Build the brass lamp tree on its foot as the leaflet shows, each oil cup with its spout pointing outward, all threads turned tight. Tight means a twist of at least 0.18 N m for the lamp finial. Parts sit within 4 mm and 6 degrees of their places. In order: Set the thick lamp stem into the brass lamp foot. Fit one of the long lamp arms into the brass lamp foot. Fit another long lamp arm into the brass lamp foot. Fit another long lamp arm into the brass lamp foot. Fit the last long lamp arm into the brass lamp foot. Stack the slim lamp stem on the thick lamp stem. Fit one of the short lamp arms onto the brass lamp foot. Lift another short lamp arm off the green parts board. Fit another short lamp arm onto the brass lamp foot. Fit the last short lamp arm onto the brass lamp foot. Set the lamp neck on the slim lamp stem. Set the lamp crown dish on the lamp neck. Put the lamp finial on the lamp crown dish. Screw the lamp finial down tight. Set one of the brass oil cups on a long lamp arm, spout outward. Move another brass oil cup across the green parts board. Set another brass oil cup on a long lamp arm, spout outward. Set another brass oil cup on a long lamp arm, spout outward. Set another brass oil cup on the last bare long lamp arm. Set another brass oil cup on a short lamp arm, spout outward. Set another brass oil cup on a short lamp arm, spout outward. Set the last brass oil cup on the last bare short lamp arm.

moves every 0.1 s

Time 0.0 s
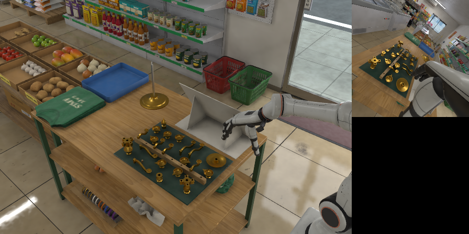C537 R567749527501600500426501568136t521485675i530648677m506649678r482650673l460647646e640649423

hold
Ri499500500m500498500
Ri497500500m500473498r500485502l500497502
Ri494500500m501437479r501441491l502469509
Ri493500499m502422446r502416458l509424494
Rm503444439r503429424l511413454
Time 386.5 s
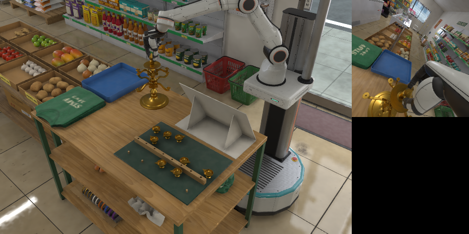C537 R461726693499600500446499584019t521538677i523593679m509563599r486558588l469557579e586644678

Rt482506500i517494500
Rt483510499i516491499
Rt491510499i508491499
Rt501511499i500490498
Rt508511500i495489498
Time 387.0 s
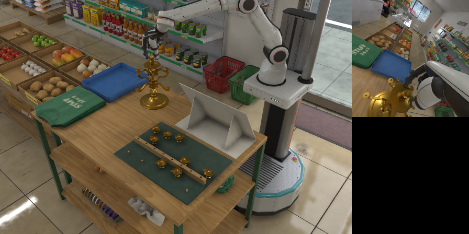C537 R461726693499600500446499584002t501549676i541582678m509563599r486558588l469557579e586644678

Rt509510499i494489497
Rt510506500i495492498
Ri494493498
Rt512505499i493494497
Rt513505498i492494497
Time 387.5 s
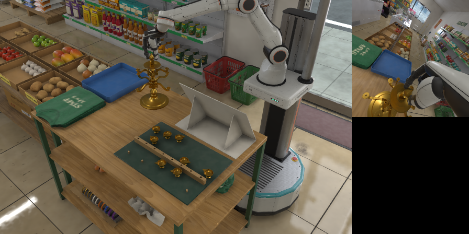C537 R461726693499600500446499584004t505548677i537583679m509563599r486558588l469557579e586644678

Rt514506498i492493497
Rt514508498i492492497
Rt513509497i493491497
R502499499t512511497i494491497
hold
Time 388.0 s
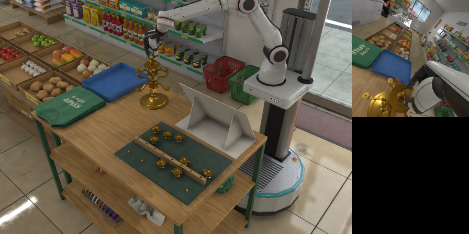C537 R462726693499600500446499584012t518542677i524588679m509563599r486558588l469557579e586644678

Rt503498500i497503500
Rt502495500i499505500
Rt499496500i502504500
Rt492498500i508501500
Rt484504500i515496500
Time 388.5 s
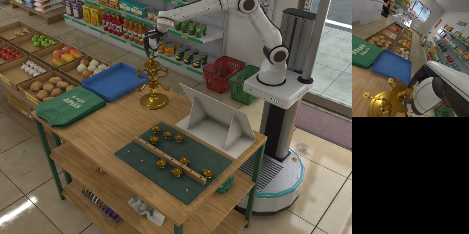C537 R462726692499600500446499584019t519538677i525593679m509563599r486558588l469557579e586644678

Rt482509500i517492500
Rt487510499i512491499
Rt497510499i503491499
Rt505511499i496489498
Rt509511499i493488497
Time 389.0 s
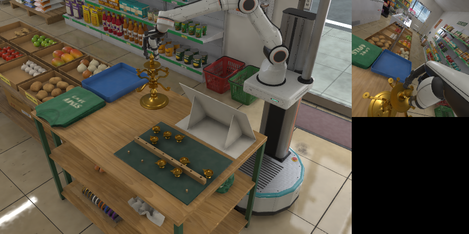C537 R462726692499600500446499584001t502550677i541581678m509563599r486558588l469557579e586644678

Rt510506500i495492498
Ri495493498
Rt511505499i494494497
Rt512505499i493494497
Rt513506498i492494496
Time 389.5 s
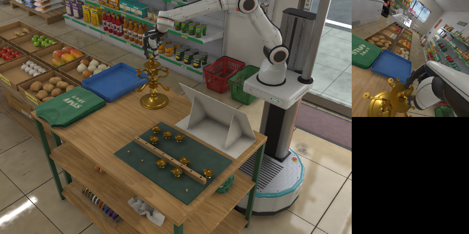C537 R462726693499600500446499584005t507547677i536584679m509563599r486558588l469557579e586644678

Rt514507498i492493497
Rt514508497i492492496
Rt513509497i493490497
Ri495489497
Rt504499500i496501500
